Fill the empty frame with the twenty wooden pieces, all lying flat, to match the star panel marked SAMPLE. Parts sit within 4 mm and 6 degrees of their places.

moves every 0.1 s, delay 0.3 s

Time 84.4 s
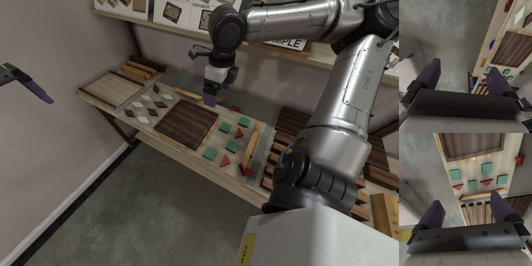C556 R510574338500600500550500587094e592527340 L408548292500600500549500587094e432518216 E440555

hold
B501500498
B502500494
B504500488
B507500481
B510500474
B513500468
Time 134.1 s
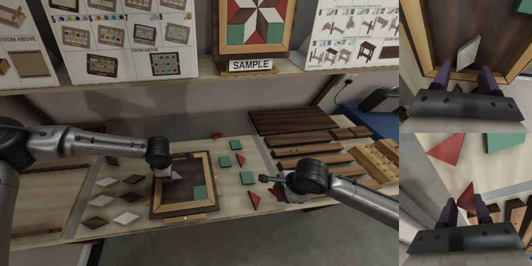C551 R570636285500600500511500599037e635585236 L460637305500600500507500400056e388557285 E505551

R439500516500529500500 L469500498500505500500
R438500516500529501500 L469500498500505500500
R438500516500529501500 L469500498500505500500
R438500516500530500500 L469501498500505500500e477500479
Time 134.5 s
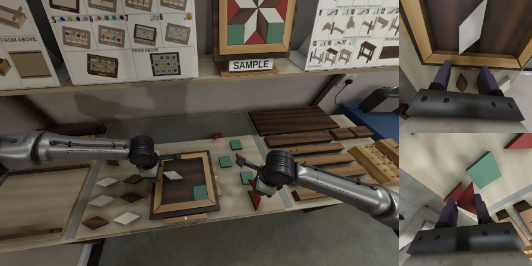C551 R546635292501600500550500586037e620590257 L447636304500600500499500400056e377557277 E505551

R439500516500530500500 L470501498500505500500
R439500516501529500500 L470500498500505500500e479507478
R442500515501529500500 L471500497500505500500e477513476
R451500512501528500500 L475501497500505500500
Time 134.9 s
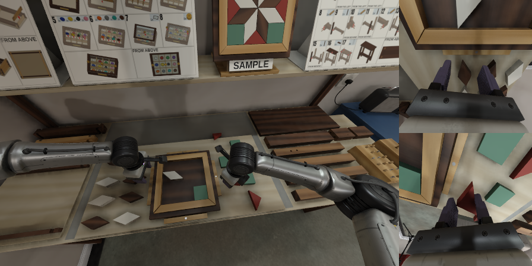C551 R521635298500600499581500558037e598595273 L434636303501600500492500400056e367558269 E505551

R462501509500526501500 L481501499500504500500
R477504506500518501500 L489504500500503501500
R489506504500510500500 L495505500
R497506501501505500500 L499507499
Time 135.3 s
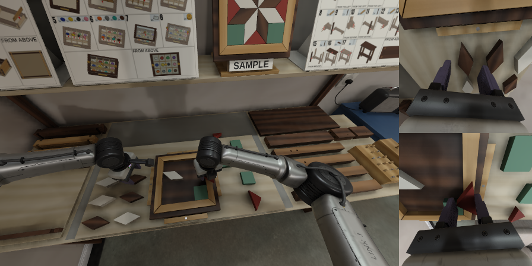C551 R501635303501600500597500526037e581597280 L425636302501600500485500401056e361562262 E505551

R500506500 L500506499
R501504500 L500504500
R500502500 L500502501
R500501500
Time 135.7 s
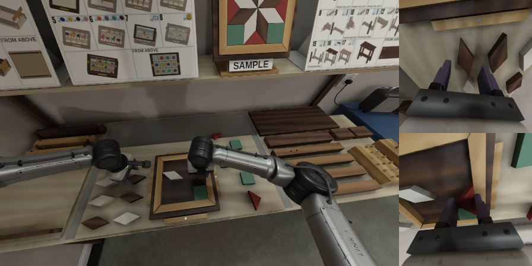C551 R497638304500600500599500512037e575599281 L423639302500600500484500401056e359563260 E505551

hold
hold
hold
R500501500 L500501500
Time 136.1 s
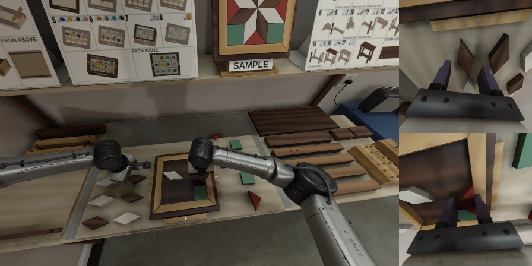C551 R497638304500600500599500512037e575600281 L423640302500600500484500401056e359563260 E505551

R500502500 L500504500
R500504500500499500500 L500506499
R500504500 L500506500
R500504500 L500506500
R500504500 L500506500
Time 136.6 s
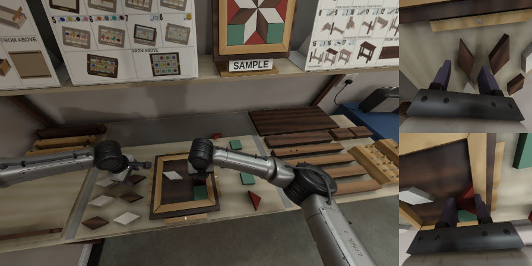C551 R497639304500600500599500512037e575600281 L423641302500600500484500401056e359564260 E505551

R500504500 L500506500
R500504500 L500505500
R500504500 L500506500
R500504500 L500506500
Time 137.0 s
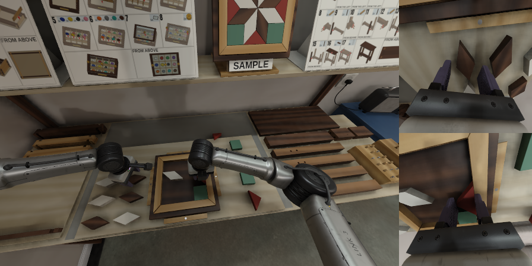C551 R497641304500600500599500513037e575601281 L423643302500600500484500401056e360565261 E505551

R500504500 L501506500
R500504501 L501505500
R500503501 L500504500
hold
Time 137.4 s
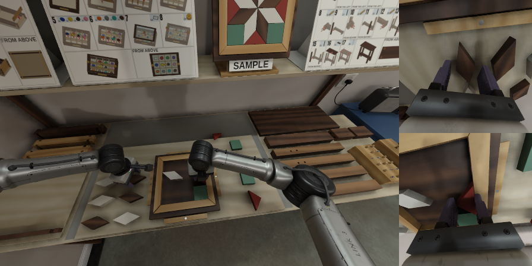C551 R497643304500600500599500513037e575602280 L423646302500600500484500401056e360566262 E505551

hold
R500500499500500500510 L500500500500500500472
R500500500500500500509
hold
hold
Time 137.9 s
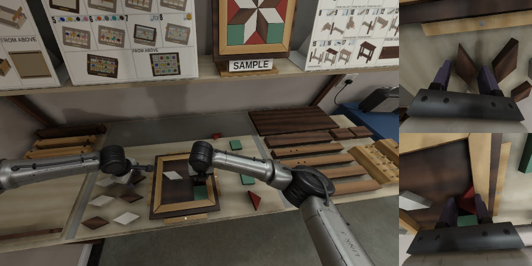C551 R497643304500600500599500513037e575602280 L423647302500600500484500401056e360566262 E505551

hold
hold
hold
hold
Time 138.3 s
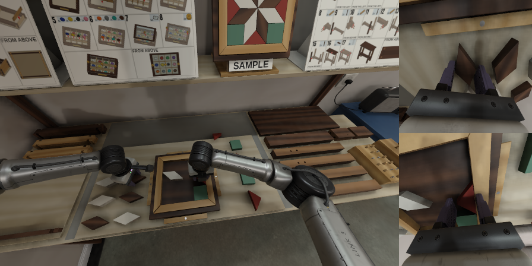C551 R497644304500600500599500513046e575602280 L423647302500600500484500401038e360566262 E505551

R500497499 L500496500
R502494499500500500510e502494502 L500490500
R508488497 L502480500500499500500
R516484494 L506473499500498500500
R529485489499499500500 L515475498500496500500e504487504
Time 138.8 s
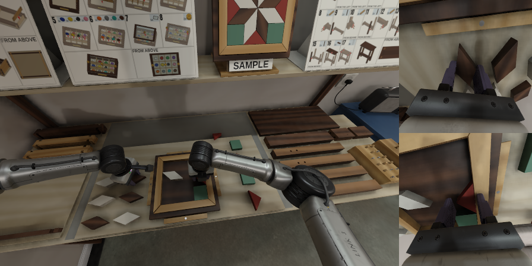C551 R497642304500600500599500513046e575601281 L423645302500600500484500401037e360566261 E505551

R541491484499498500500 L525483496500495500500e511488513
R552496480 L537492495500493500500e521491524
R556499478500499500500 L545498493500493500500e528495530
R558500478500498500500 L549500492500493500500e533495533
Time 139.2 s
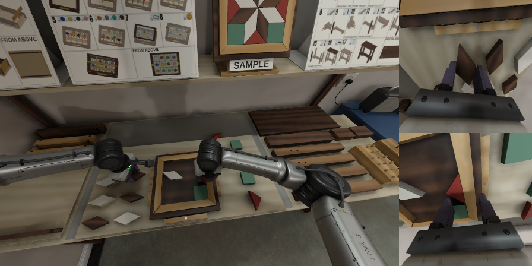C551 R505637301500600500599500514055e582599279 L427636301500600500488500401037e360562261 E505551

R558501477 L549500492500493499500
R557500477500498499500 L549500492500492499500
R554501478 L547501492499492500500
R546501482499499500500 L540501493499493500500
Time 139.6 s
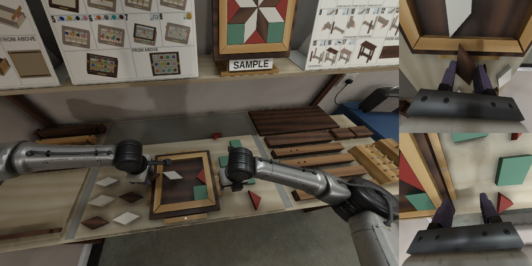C551 R531636291499600500599501516056e609597265 L447635298500600501499501400037e374559276 E505551

R536502486499499500500 L531501496500494500500
R521503492 L519503498500496500500e519499511
R510505496 L509505499500497500500
R503507499 L502506500
